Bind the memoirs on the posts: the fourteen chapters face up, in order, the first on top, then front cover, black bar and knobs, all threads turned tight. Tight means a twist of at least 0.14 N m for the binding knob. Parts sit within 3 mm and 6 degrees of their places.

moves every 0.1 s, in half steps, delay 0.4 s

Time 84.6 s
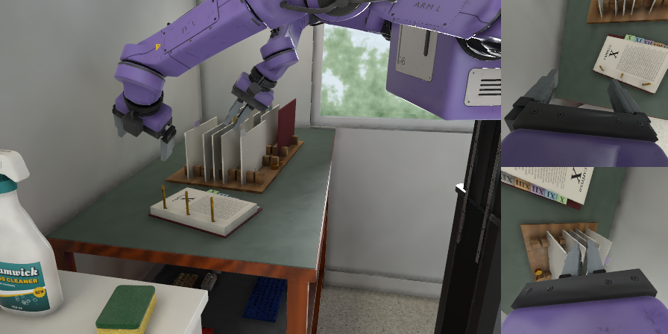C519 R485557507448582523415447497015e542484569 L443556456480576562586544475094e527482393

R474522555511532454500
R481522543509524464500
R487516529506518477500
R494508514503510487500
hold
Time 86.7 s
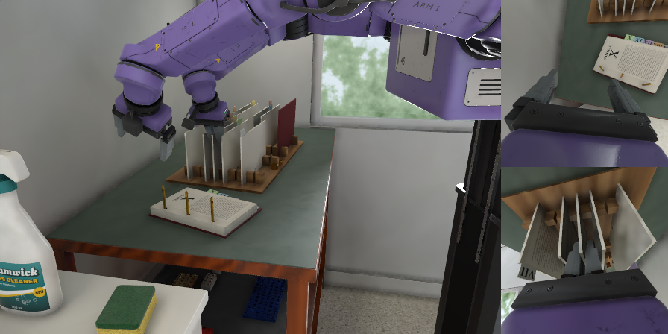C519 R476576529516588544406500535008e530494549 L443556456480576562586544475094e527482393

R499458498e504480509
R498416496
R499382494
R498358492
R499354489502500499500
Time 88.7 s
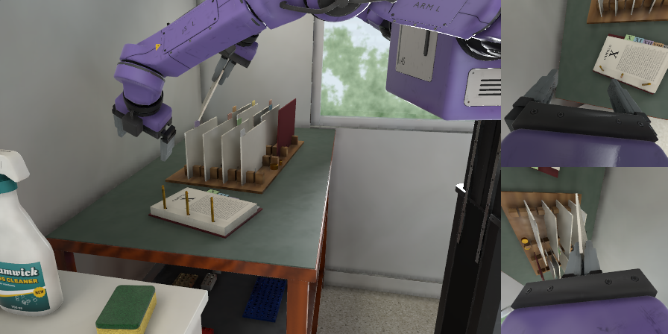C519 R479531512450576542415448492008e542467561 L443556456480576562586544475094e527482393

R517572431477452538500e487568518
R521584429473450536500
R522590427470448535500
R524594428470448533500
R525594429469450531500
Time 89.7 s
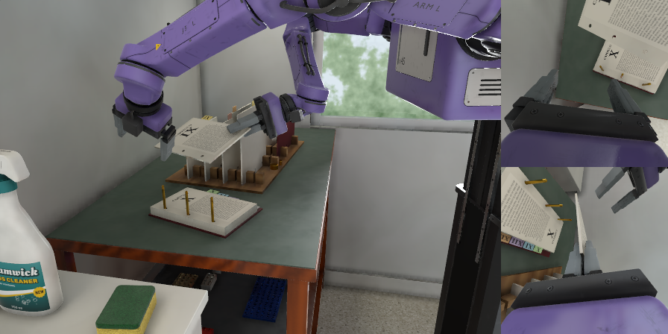C519 R487559481409530470476405478008e539492566 L443556456479576562586544475094e527482393

hold
hold
hold
hold
hold
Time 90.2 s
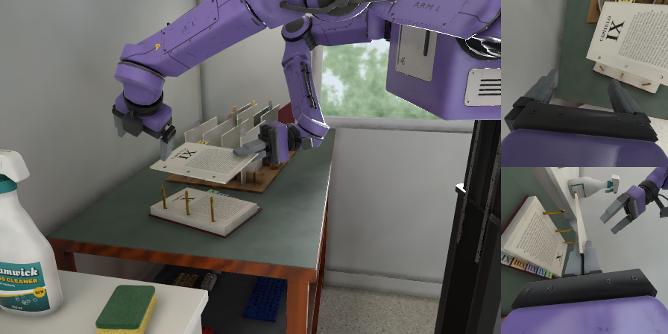C519 R490570474414515451491401486008e537505563 L443556456480576562586544475094e527482393

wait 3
R497512495499500503500
R492528488
R490542485497500504500
R491546487
R496544491e498536483
R498538496
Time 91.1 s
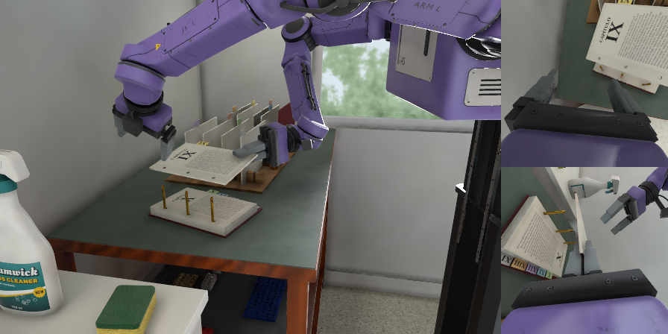C519 R490571474414515450491401486008e537505563 L443556456480576562586544475094e527482393

R500538500
R502542499501500502500
R500554500
R499560498502502499500
R499554498504500498500
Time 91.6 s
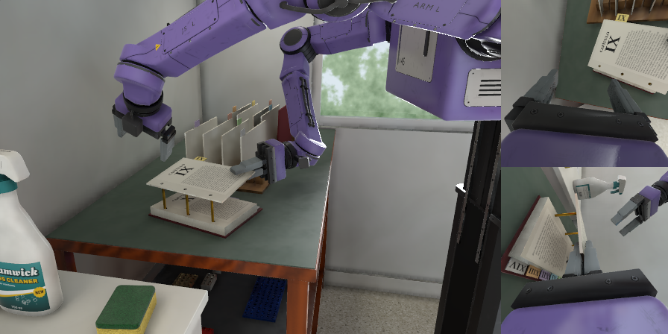C519 R488580471414513450492401487008e536513558 L443556456480576562586544475094e527482393

R500538500
R500520500502500499500
hold
hold
hold
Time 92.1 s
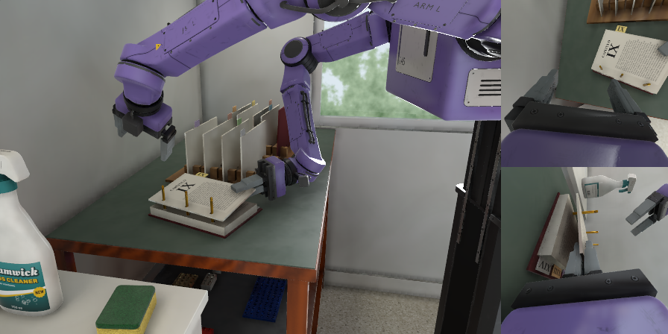C519 R488592471414514451493401486008e536520554 L443556456480576562586544475094e527482393

R500498500500500500510
R500498500500500500507
hold
R500500500
R503500501
R515498508
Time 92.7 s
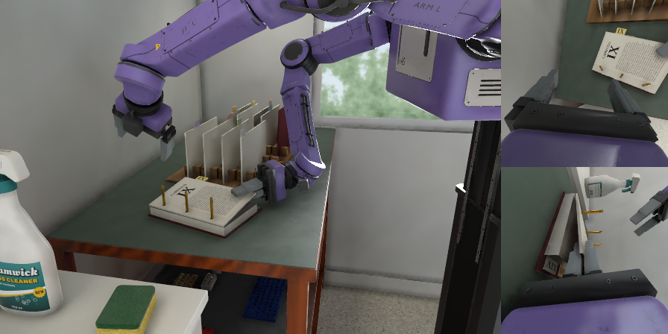C519 R488593471414515451492401485018e536521552 L443556456480576562586544475094e527482393

R531494518
R547486532501502497500
R554478545505506493500
R543464555509514482500
R523450560515520472500
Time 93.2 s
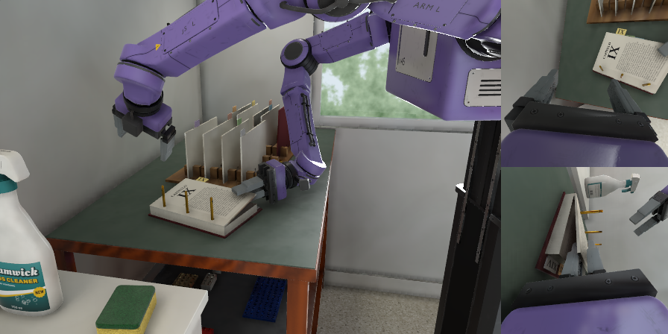C519 R490593472414515451492401485015e536521553 L443556456480576562586544475094e527482393

R502436562521526461500e516410559
R489428563524532454500
R485424568527534451500
R487424572526536449500
R492428582527536451500
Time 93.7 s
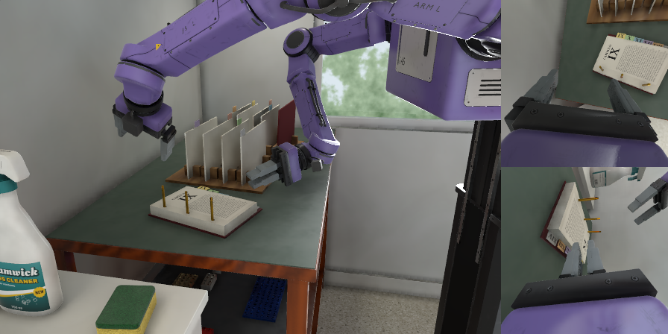C519 R498586483413528460479404480015e539514563 L443555456480576562586544475094e527482393

R500432594525538452500
R506438611524542454500e551424539
R512444623522544458500e559440542
R521452637522546460500e565452546
R528458649522546462500
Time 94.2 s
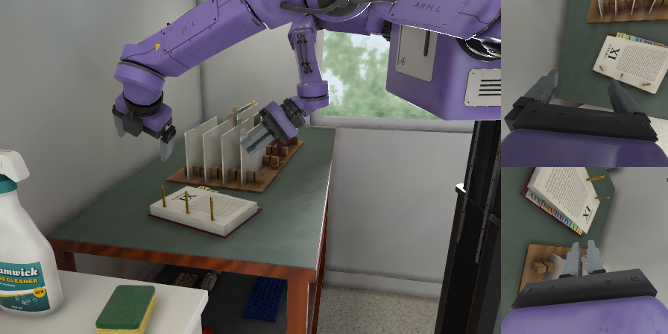C519 R495571499423563490441424474015e544491572 L443556456480576562586544475094e527482393

R531462657522546462500
R530464659520546463500
R528472660517546462500
R523482658514546462500
R517496659511544459500e533506517
